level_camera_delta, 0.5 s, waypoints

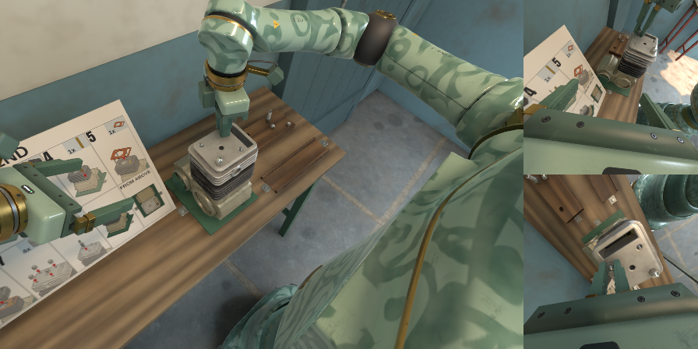R -12 447 401, 0 100 1, 39 1 -92, 12. L -202 434 240, 46 58 67, 83 -1 -56, 110. Base. Camera 1457, 12 83 55, 99 -15 0

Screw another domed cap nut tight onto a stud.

R500497500499506500495 L500500500500500500501
